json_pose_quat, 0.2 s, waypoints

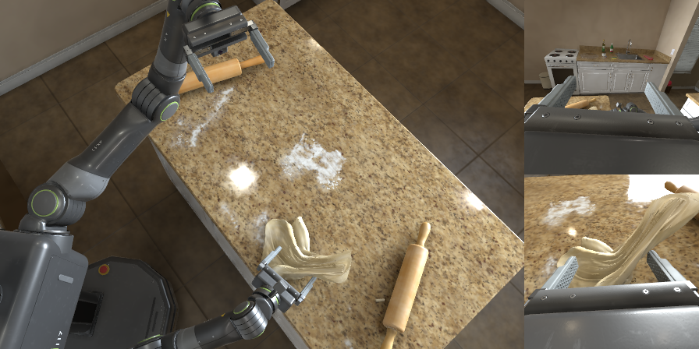R 702 184 1002, 49 73 -47, 83 -56 0, 110. L 525 427 1485, 57 -82 -5, -82 -58 0, 110. Camera 596 3 2042, -1 38 -92, 99 12 4
{"right": {"position": [0.702, 0.184, 1.002], "rotation": [0.242, -0.757, -0.402, -0.455], "gripper": 0.110}, "left": {"position": [0.525, 0.427, 1.485], "rotation": [0.318, 0.645, -0.333, 0.610], "gripper": 0.110}}

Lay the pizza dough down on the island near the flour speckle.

{"right": {"position": [0.684, 0.156, 1.032], "rotation": [0.238, -0.760, -0.404, -0.451]}}
